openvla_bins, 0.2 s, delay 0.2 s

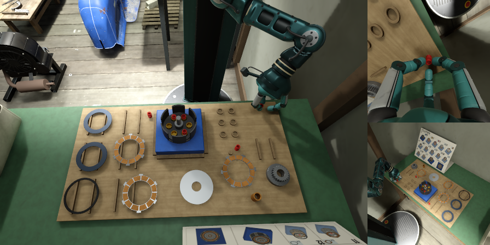R 276 -60 693, 9 50 86, 87 -47 18, 20, tips 0 -16 153, 14 8 153, -19 11 152. Base. Camera 1450, -1 -46 -89

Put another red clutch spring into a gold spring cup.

128 128 128 128 128 128 28 128 129 128 128 128 128 128 128 128 128 128 128
